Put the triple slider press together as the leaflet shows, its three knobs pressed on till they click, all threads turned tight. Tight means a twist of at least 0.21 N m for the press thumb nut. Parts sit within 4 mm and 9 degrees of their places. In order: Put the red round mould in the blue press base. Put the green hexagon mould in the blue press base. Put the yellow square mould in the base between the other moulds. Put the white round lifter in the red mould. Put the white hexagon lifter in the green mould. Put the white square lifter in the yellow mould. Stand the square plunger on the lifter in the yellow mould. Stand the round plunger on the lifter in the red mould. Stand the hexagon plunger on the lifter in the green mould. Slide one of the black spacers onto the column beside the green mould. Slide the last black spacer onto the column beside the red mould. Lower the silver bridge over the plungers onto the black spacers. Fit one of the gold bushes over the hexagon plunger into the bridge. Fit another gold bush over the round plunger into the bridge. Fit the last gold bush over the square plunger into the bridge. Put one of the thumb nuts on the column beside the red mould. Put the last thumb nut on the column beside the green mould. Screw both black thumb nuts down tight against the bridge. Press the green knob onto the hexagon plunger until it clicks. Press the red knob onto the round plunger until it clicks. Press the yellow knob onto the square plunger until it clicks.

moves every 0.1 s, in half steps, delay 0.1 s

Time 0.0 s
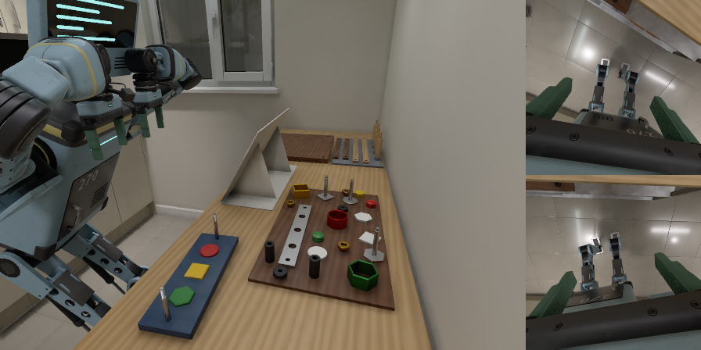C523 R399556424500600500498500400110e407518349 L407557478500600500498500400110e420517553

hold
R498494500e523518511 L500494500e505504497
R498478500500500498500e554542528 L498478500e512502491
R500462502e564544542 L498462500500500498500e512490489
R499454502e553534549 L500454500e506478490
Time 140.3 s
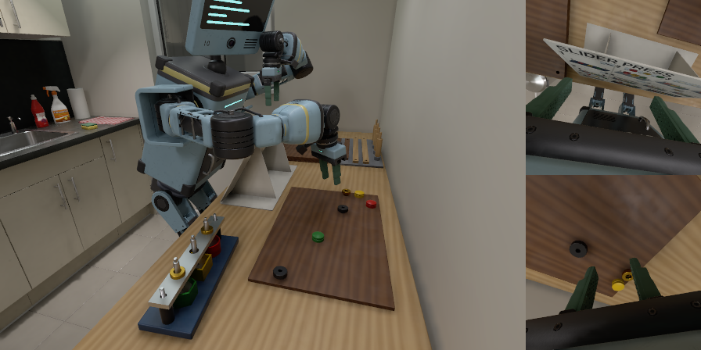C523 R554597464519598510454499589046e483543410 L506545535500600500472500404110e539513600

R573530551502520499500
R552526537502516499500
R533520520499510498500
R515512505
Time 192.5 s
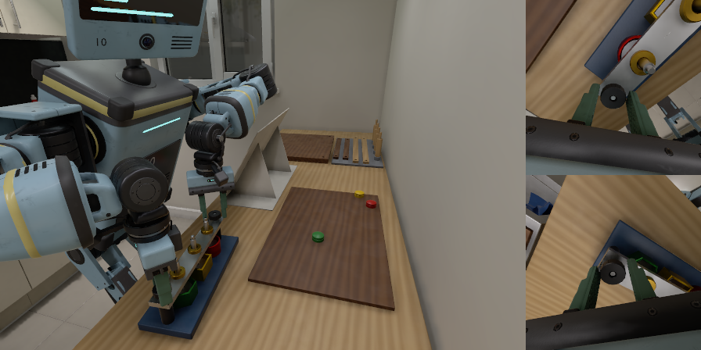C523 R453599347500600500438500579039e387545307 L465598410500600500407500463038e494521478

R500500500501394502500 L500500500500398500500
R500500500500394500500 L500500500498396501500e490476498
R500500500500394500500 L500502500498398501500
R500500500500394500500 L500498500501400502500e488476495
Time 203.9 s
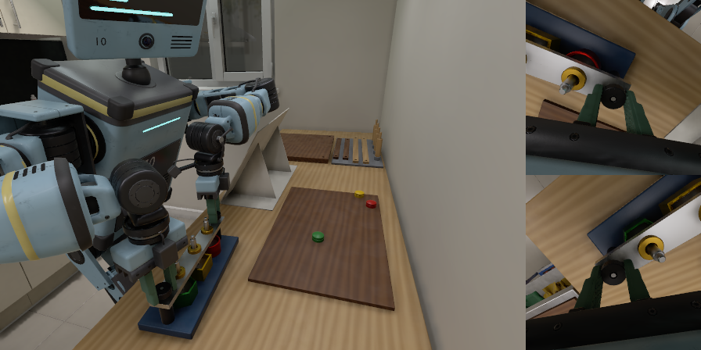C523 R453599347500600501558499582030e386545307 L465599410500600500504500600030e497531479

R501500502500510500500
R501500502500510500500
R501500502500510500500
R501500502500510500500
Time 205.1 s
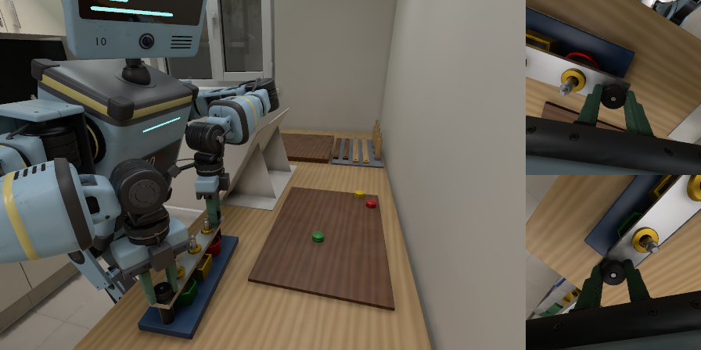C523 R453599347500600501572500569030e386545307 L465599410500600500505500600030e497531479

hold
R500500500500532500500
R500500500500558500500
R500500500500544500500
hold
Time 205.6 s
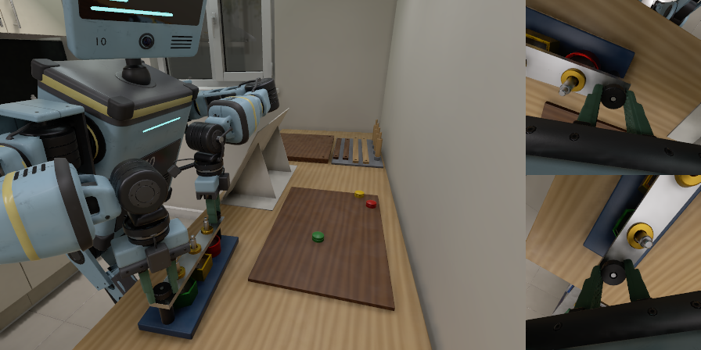C523 R453599347500600501585500553030e386545307 L465599410500600500505500600030e497531479

hold
hold
L500500500500526500500
L500500500500554500500
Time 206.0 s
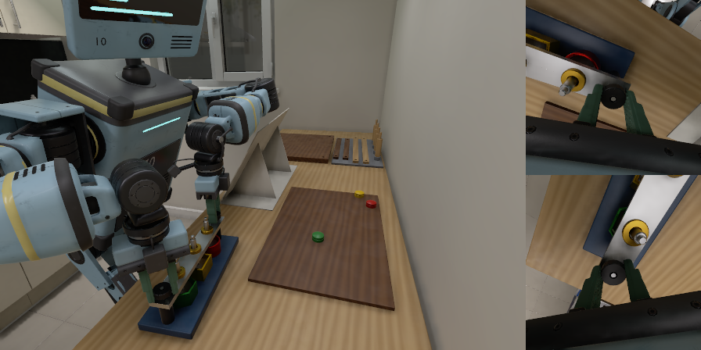C523 R453599347500600501588500547030e386546307 L465599410500600500505500600030e497531479

L500500500500570500500
L500500500500574500500e501504502
L500500500500576500500
L500500500500572500500
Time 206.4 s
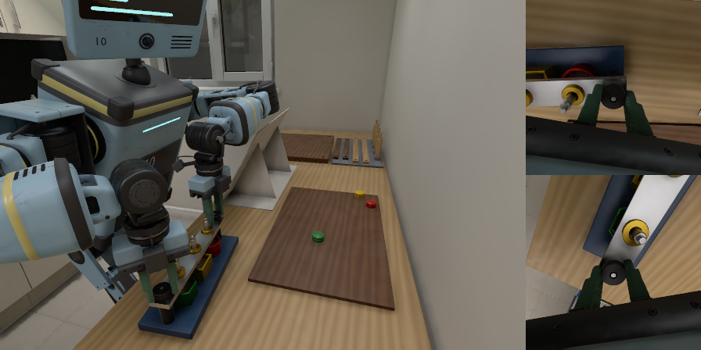C523 R453599347500600501588500547030e386546307 L465599410500600500551500586030e497533480

L500500500500544500500
hold
hold
L500500500500480500510
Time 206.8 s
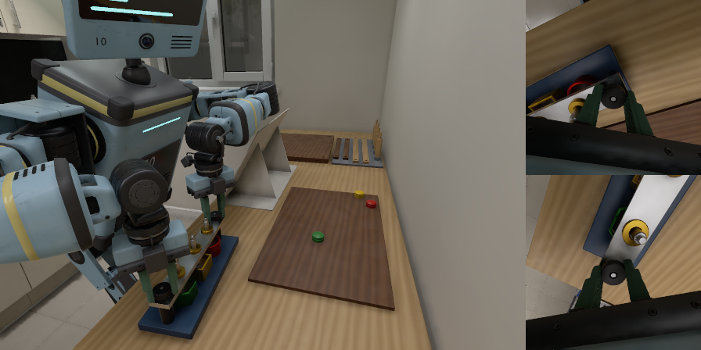C523 R453599347500600501588500547030e386546307 L465599410500600500577500564030e497534480

L500500500500458500509e497492497
L500500500500430500500
L500500500500408500500
L500500500500400500500e497490497
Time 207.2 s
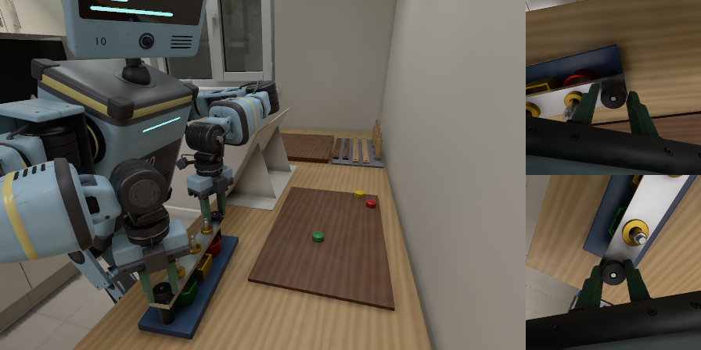C523 R453599347500600501588500547030e386545307 L465599410500600500554500584039e497533480

L500500500500398500500
L500500500500396500500e497484500
L500500500500398500500
L500500500500398500500
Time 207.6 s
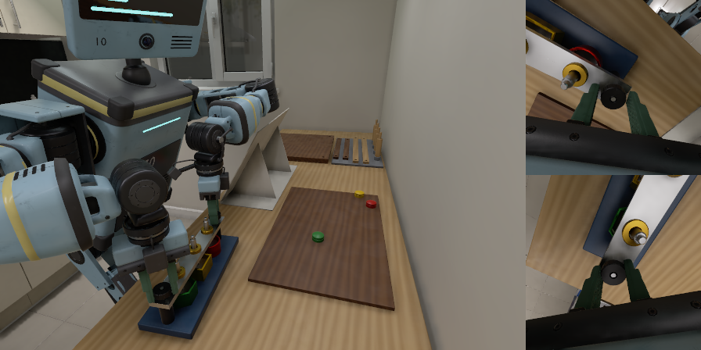C523 R453599347500600501588500547030e386546307 L465599410500600500480500598039e497531479

L500500500500396500500e498488501
L500500500500396500500
L500500500500398500500e496484498
L500500500500398500500
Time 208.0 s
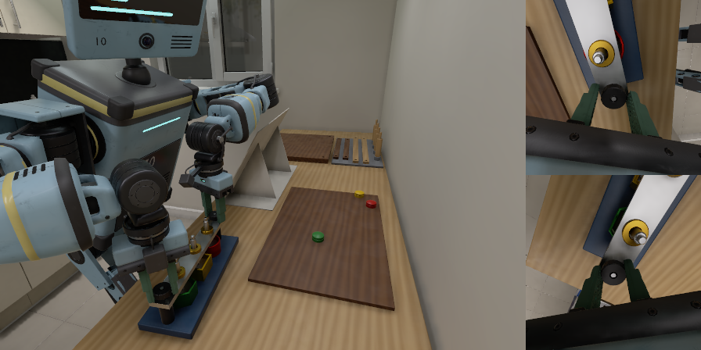C523 R453599347500600501588500547030e386545307 L465599410500600500417500555039e496528479

L500500500500398500500
L500500500500398500500e496486498
L500498500500398500500
L500500500500398500500e494478500
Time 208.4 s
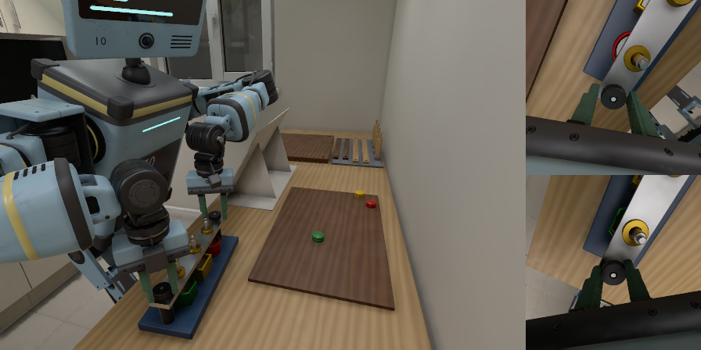C523 R453599347500600501588500547030e386545307 L465599410500600500402500481039e495525479

L500502500500398500500
L500498500500398500500
L500498500500404500500e493482495
L500500500500440500500
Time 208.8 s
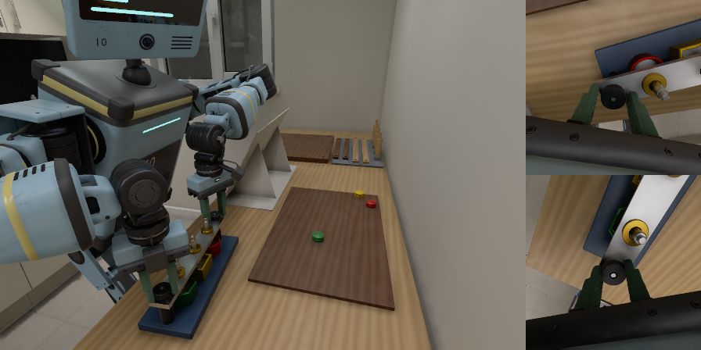C523 R453599347500600501588500547030e386546307 L465599410500600500444500417039e494521478

hold
hold
hold
L500500500500528500482
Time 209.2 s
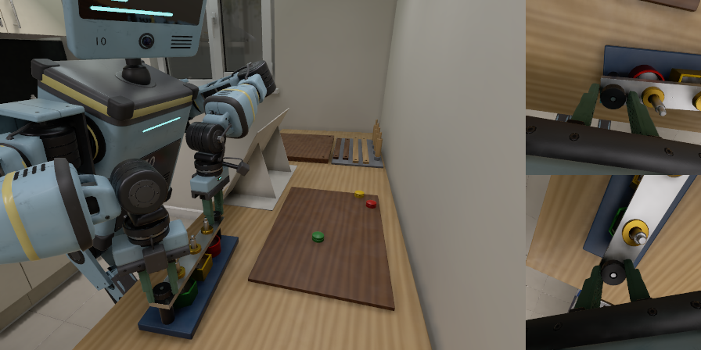C523 R453599347500600501588500547030e386545307 L465599410500600500467500406039e493520478

L500500500500556500500
L500500500500576500500e504510502
L500500500500588500500
L500500500500590500500
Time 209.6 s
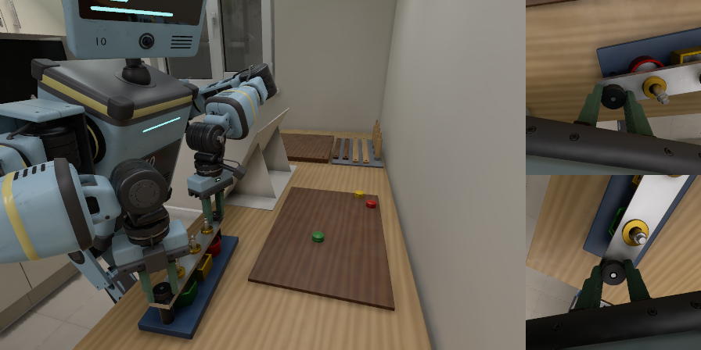C523 R453599347500600501588500547030e386546307 L465599410500600500435500424030e494521478

L500500500500592500500e505514503
L500500500500592500500
L500500500500594500500
L500500500500594500500e503512500
